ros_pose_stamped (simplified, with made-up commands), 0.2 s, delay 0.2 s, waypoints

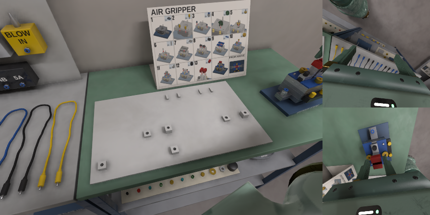R 303 -728 1037, 2 1 -100, -99 14 -1, 37. L 268 410 1123, 0 0 -100, 0 100 0, 110. Base. Head -29 49. Camera 156 -38 1318, 58 -32 -75, -48 -88 0
right_pose: {position: {x: 0.3028, y: -0.7284, z: 1.0371}, orientation: {x: -0.657, y: 0.754, z: 0.000, w: 0.011}}
right_gripper: {position: 0.0374}
left_pose: {position: {x: 0.2682, y: 0.4102, z: 1.1230}, orientation: {x: 0.000, y: 1.000, z: 0.002, w: 0.001}}
left_gripper: {position: 0.1100}
base: {forward: 0.0000, left: 0.0000, turn_left: 0.000}
head: {pan: -0.498, tilt: 0.850}

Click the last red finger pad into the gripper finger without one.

right_pose: {position: {x: 0.2717, y: -0.7228, z: 1.0771}, orientation: {x: -0.652, y: 0.758, z: -0.003, w: 0.011}}
right_gripper: {position: 0.0704}
left_pose: {position: {x: 0.2684, y: 0.4105, z: 1.1224}, orientation: {x: 0.000, y: 1.000, z: 0.002, w: 0.001}}
base: {forward: 0.0000, left: 0.0000, turn_left: 0.001}
